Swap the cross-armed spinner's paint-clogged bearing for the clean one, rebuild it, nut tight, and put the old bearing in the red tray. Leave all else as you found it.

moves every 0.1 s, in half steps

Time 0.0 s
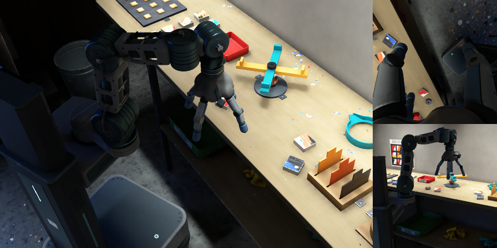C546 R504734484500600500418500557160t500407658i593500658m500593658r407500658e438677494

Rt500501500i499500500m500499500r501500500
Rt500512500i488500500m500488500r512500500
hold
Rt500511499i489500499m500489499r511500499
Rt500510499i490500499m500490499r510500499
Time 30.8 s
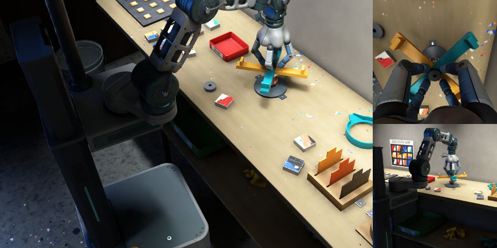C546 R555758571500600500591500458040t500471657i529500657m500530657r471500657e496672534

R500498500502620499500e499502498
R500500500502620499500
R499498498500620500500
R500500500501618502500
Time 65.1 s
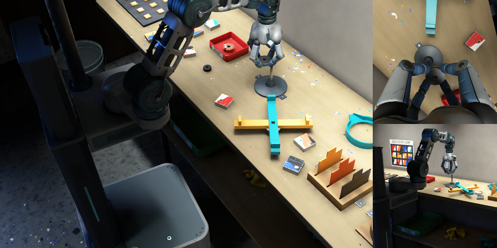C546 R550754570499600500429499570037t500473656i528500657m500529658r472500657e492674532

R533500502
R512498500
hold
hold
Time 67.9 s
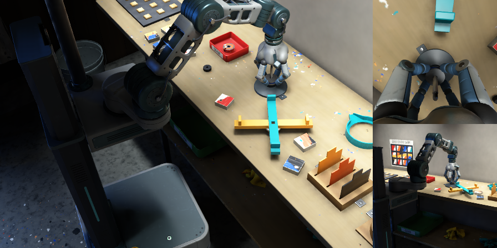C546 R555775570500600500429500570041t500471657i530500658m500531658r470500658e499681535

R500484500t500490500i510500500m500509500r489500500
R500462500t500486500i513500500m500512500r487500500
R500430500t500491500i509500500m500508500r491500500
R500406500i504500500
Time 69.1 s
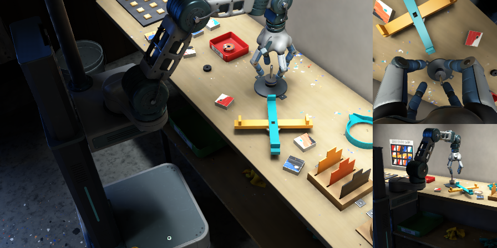C546 R553751552501600500476500597065t500458657i542500658m500542658r459500658e489671522

R490506379500600500500
R489514377501600502500
R490534386501596502500
R490550399500588500500e492512458
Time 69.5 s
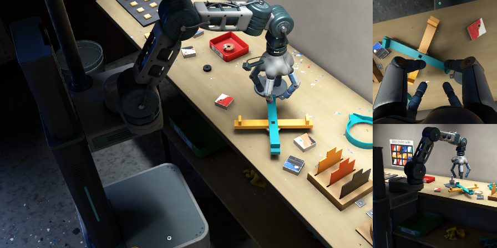C546 R551755526500600501547499588065t500458657i542500658m500542658r459500658e484669511

R495548427500566500500
R496534454500540500500
R498518480498518501500
R500506496
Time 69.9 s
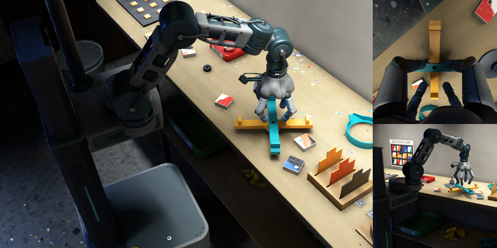C546 R550763515500600501574499567065t500458657i542500658m500542658r459500658e483671506

hold
hold
R501508502500500500500
R501516502
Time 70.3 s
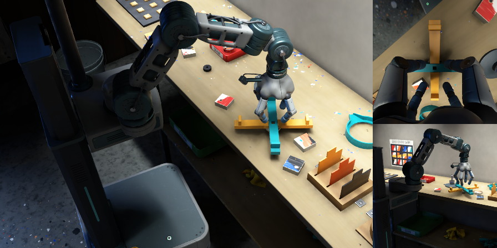C546 R550764515500600500574500567065t500458657i542500658m500542658r459500658e484671506

R500532500
R499546498
R499554498
R500552500
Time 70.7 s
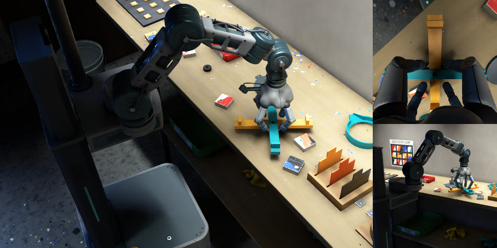C546 R550772515500600500574500567065t500458657i542500658m500542658r459500658e487674507

R500538500
R500522500
R500510500
hold
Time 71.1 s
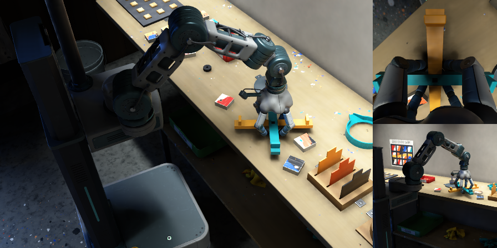C546 R550778515500600500574500567065t500458657i542500658m500542658r459500658e489676507

hold
hold
Rt500511501i488500500m500487500r513500500
hold
Rt500512500i488500500m500487500r512500500
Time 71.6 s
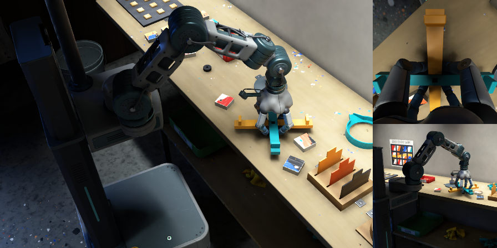C546 R550778515500600500574500567048t500467658i534500658m500533658r467500658e489676507

Rt500502498i495500498m500495498r505500498
Rt500509496i485500494m500484493r516500493
Rt500516492i474500487m500473486r527500486
Rt500519491i470500485m500470484r530500484
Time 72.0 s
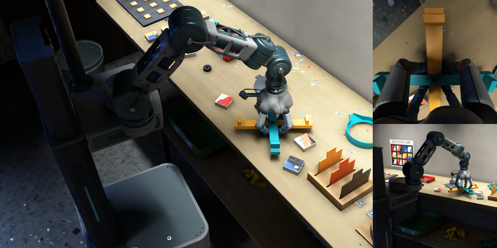C546 R550779515500600500574500567045t500468657i533500657m500532657r469500657e489676507

Rm500471486r529500485
hold
Rt500517493
hold
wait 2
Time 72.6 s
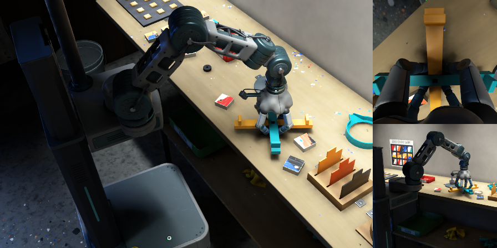C546 R550779515500600500574500567044t500468656i532500657m500532657r469500657e489676507

R500480500
R500460500
R500434500
R500414504
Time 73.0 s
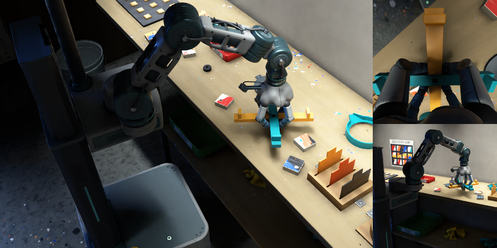C546 R550771515500600500574500567044t500468656i532500657m500532657r469500657e486673507

R503406517500502500500
R502412536500504500500e481482511
R506434566500506500500e494496522
R506458591500510500500e508502534
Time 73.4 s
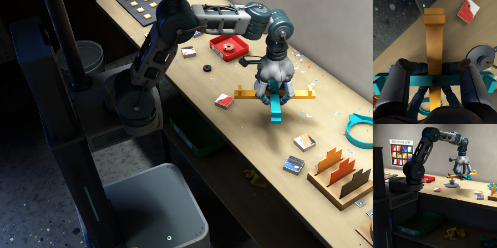C546 R551753523501600500576499565044t500468656i532500657m500532657r469500657e482669509

R509480608500516500500e520500546
R510494614501518502500
R510500617501518502500
R510500614500518500500
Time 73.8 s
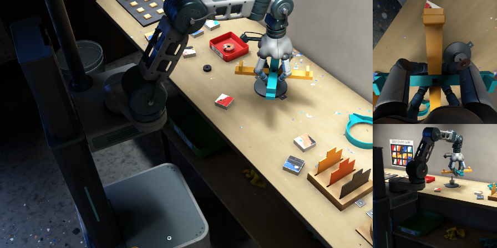C546 R553751550500600500585500553044t500468656i532500657m500532657r469500657e487670520

R508498611500516500500
R509498603502512499500
R505498578502508499500
R505498548
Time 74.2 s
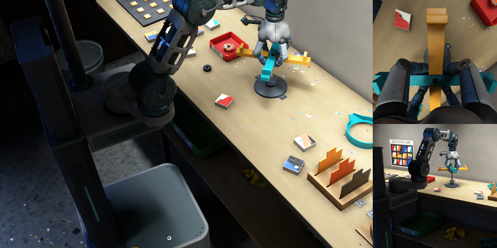C546 R555751569500600500589500546044t500468656i532500657m500532657r469500657e493672531

R503498521500502500500
hold
hold
R499498498502500499500
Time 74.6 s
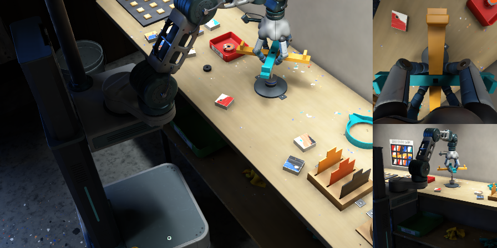C546 R555751570500600500589500546044t500468656i532500657m500532657r469500657e494672533

hold
hold
R498500501
R498502501
